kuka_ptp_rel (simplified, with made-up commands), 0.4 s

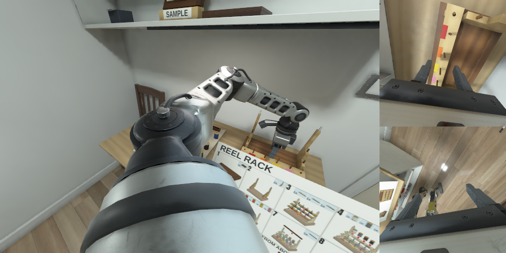R joints 102 71 -95 114 -84 94 -137, 387 -314 265, 0 0 -100, 0 -100 0, 110. L joints 93 55 -117 71 100 -67 148, 503 411 119, 1 0 -100, 71 71 1, 53. Torso joints 476. Base. Head 80 37. Camera 55 85 564, 14 79 -60, 98 -17 0

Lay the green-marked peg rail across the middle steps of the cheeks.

R: PTP_REL {A1 0.24, A2 -0.05, A3 0.17, A4 -0.14, A5 0.25, A6 0.34, A7 -0.06}
L: PTP_REL {A1 5.83, A2 15.02, A3 -2.98, A4 11.24, A5 -3.89, A6 -1.56, A7 -3.31}
L: GRIP(55.0)
SET_torso({t1 -2.5})
